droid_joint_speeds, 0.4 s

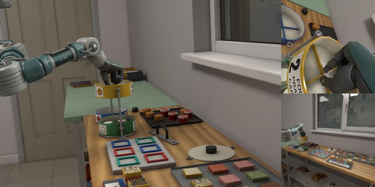R joints 104 128 -90 125 88 -62 -15, 297 -493 1022, 9 -17 -98, 99 15 6, 1, tips 15 33 124, 17 54 126, 7 45 63, -10 43 56, -22 42 51. Torso joints 683. Base. Camera -713 -1540 1272, 73 66 -18, 66 -75 -7

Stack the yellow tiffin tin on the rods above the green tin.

[0.01, 0.05, -0.08, 0.03, -0.06, 0.11, 0.01, 1.00, 0.000, 0.000, 0.000, 0.000, 0.000, 0.000, 0.000, 0.000, 0.000, 0.000, 0.000, 0.000, 0.000, 0.000, 0.000, 0.000, 0.000, 0.000, 0.000]
